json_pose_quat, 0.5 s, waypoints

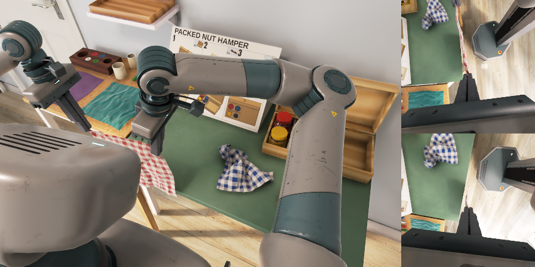R 374 105 1043, 2 21 -98, -100 7 0, 2. L 388 339 1045, -2 -22 -98, -100 7 0, 2. Base. Camera 28 -169 1569, 61 26 -75, 33 -94 -5
{"right": {"position": [0.374, 0.105, 1.043], "rotation": [0.078, -0.679, 0.726, 0.072], "gripper": 0.002}, "left": {"position": [0.388, 0.339, 1.045], "rotation": [0.080, 0.678, -0.727, 0.074], "gripper": 0.002}, "base": [0.000, 0.000, 0.000]}

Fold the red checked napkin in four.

{"right": {"position": [0.376, 0.104, 1.014], "rotation": [0.076, -0.678, 0.728, 0.070], "gripper": 0.000}, "left": {"position": [0.389, 0.340, 1.017], "rotation": [0.078, 0.678, -0.727, 0.072], "gripper": 0.000}}
